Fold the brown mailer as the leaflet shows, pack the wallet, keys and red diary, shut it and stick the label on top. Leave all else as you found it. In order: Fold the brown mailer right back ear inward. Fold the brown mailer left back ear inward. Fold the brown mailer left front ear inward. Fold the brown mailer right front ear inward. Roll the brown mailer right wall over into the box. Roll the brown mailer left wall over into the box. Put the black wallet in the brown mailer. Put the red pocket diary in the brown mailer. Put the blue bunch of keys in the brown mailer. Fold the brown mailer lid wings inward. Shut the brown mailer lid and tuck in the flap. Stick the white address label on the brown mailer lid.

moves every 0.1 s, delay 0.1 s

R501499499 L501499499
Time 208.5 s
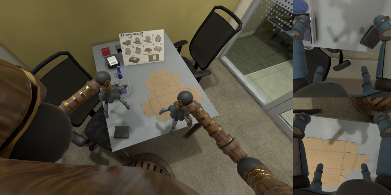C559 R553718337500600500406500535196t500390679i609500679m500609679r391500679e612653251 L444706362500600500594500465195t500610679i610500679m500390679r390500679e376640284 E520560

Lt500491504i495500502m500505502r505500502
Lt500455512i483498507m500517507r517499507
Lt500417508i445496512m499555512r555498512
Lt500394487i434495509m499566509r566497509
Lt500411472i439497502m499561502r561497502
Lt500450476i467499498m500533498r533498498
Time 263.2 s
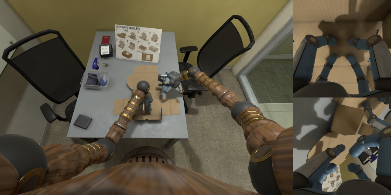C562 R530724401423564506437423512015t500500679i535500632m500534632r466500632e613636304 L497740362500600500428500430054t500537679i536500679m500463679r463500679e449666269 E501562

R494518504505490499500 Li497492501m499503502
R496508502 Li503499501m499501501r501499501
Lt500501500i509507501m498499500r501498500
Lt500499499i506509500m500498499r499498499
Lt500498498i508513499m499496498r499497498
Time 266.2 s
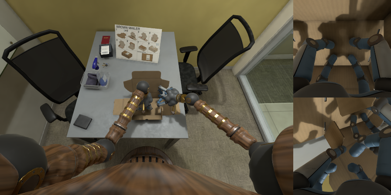C562 R528725374438564545451423542011t500504676i535500632m500534632r466500632e625647261 L497740362501600501428501430056t500539678i534491678m500464679r463502679e449666269 E501562

Lt500498501i503510501m500499500r500499500
Rt500492504 Lt500497501i504513501m500498499r499498500
Lt500497501i503513500
Rt500492504 Li504512500m500499499
L499509497t500498501i504507501m500501499
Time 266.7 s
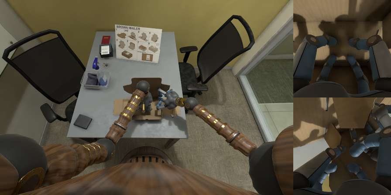C562 R528725371440564548450423539013t500502678i535500632m500534632r466500632e624648254 L497740362500600500428500430055t500536679i538505678m500461678r463499679e449666270 E501562

Rt500492505 L499499498t500500501i503498502m500503500r499502500
Rt500491505 L498486499t500502501i502489503m500503501r499504501
L498470497501499499500t500503499i497488500m500501501r500501500
Rt500490505 L498460493t500501499i496495499
Rt500490505 L498456487
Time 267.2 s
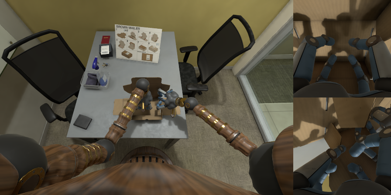C562 R528725370440564548450423540013t500502678i535500632m500534632r466500632e625648254 L496729360500600500429500430055t500537679i538498680m500463679r462500679e448666268 E501562

R501504499t500490505 L497455484500500499500i499502499
Rt500490505 L488461483503502496500
Rt500489505 L475471485506503492500
Rt500492503 L467485487508504488500
L464496490509505487500
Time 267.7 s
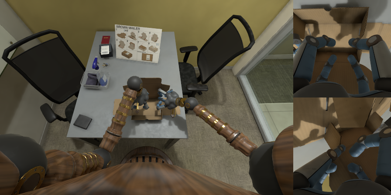C562 R528725371440564548450423539014t500501679i535500632m500534632r466500632e625648254 L489712354509599507427511432054t500537679i537500679m500463679r462500679e445668258 E501562

Rt500490504 L462501492510505487500
L462502493510504487500
Rt500491505 L463502492510504487500
L463502492511505487500
L463502493511505487500
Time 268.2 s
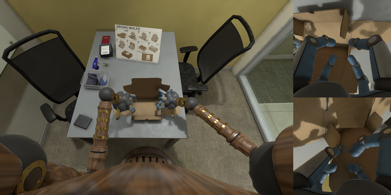C562 R528725371440564548450423539015t500500678i535500632m500534632r466500632e625648254 L471712351535591522428541444054t500537679i537500679m500463679r462500679e439668235 E501562

Rt500490505 L463503493510504487500
L463503493510504487500
L463502493510504487500
L463502493510504487500
L465503493510505487500
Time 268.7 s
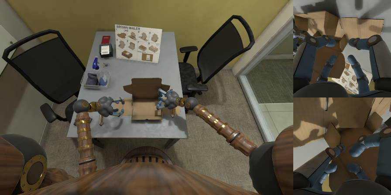C562 R528725371440564548450423539015t500500678i535500632m500534632r466500632e625648254 L451712348558574534438567460054t500537679i537500679m500463679r462500679e439666224 E501562

Rt500489505 L477502496507503491500
L491500499
hold
Rt500490505
Rt500491505
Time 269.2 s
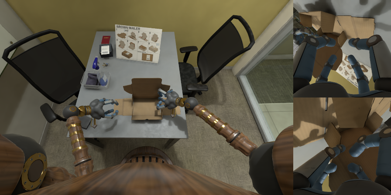C562 R528725371440564548450423540015t500500678i535500632m500534632r466500632e625648254 L444713347567564538444577468054t500537679i537500679m500463679r462500679e440666226 E501562

L500500499
Rt500490505
Rt500490505 L500500499
hold
Rt500489506 L500500499
hold
L500500499
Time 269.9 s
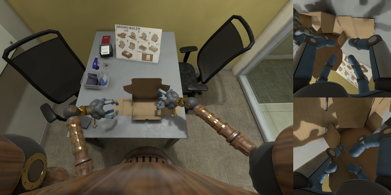C562 R528725371440564548450423540015t500500679i535500632m500534632r466500632e625648254 L444713347566565538444576468054t500537679i537500679m500463679r462500679e439666225 E501562

Rt500488505 Lt500517500i510500500m500494500r490500500
Li518500504r482500504
Rt500489505 Lt500514500i518500504r482500504
Li518500503r482500503
Lt500501500i519500502r481500502
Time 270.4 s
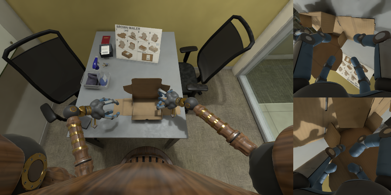C562 R528725371440564548450423540015t500500679i535500632m500534632r466500632e625648254 L444713347566565538444576468077t500554679i554500682m500458679r445500682e440666225 E501562

Li519500501r481500501
Li519500500r481500500
Li519500499r481500499
Li519500498r481500498
Li519500497r481500497
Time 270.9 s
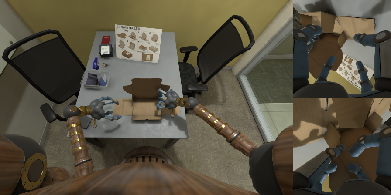C562 R528725371440564548450423540015t500500679i535500632m500534632r466500632e625648254 L444713347566565538444576468078t500555679i583500683m500457679r416500683e440666225 E501562

Li519500496r481500496
Li519500495r481500495
Li519500493r481500493
Li513500496r485500494
Li518500491r486500493
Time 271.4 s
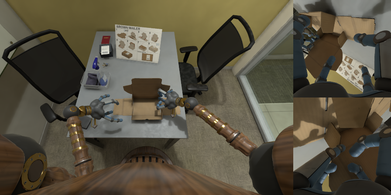C562 R528725371440564548450423540015t500500679i535500632m500534632r466500632e625648254 L444713347566565538444576468077t500555679i613500676m500457679r386500676e440666225 E501562

Li518500491
Li516500491
Li513500491r498500499
hold
hold
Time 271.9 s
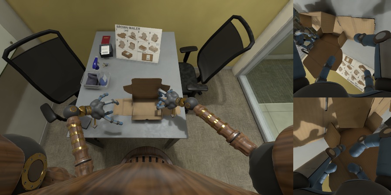C562 R528725371440564548450423540015t500500679i535500632m500534632r466500632e625648254 L444713347566565538444576468078t500555679i636500664m500457679r375500671e440666225 E501562

hold
hold
hold
L508507506500507500500
L517514513500514500500
Rt500490505 L521517516500517500500
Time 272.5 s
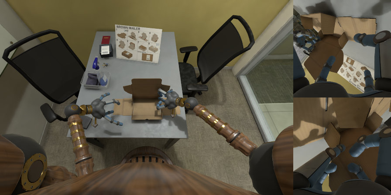C562 R528725371440564548450423539016t500499679i535500632m500534632r466500632e625648255 L447715349569564533442576472078t500555679i639500661m500457679r375500671e439666228 E501562

L520517515500517500500
L520516515500517500500
Rt500490504 L520515515500517500500
Rt500491504 L522515515500516500500
Rt500488505 L523515514500515501500
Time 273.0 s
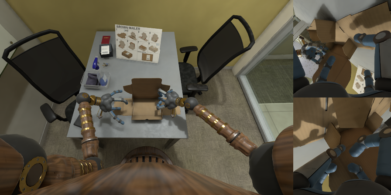C562 R528725371440564548450423540014t500500678i535500632m500534632r466500632e625648254 L458724356577563510437577492078t500555679i639500661m500457679r375500671e438668249 E501562

Rt500489506 L526511511500510501500
L527506507500504501500
L527504504
Rt500488505 L526503504
Rt500488505 L518506502
